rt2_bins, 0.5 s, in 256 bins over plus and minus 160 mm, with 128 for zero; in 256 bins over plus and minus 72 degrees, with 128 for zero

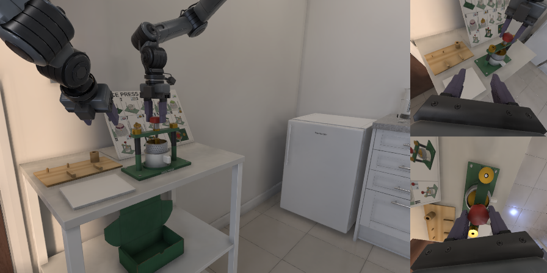R 250 -3 186, 0 0 -100, -93 -37 0, 45. L 158 228 224, 58 -53 -61, -68 -74 0, 58. Base. Camera -475 495 334, 68 -70 -24, -72 -70 1

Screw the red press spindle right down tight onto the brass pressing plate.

0 128 128 127 128 128 24 160 128 128 128 128 128 128 98 128 128 128
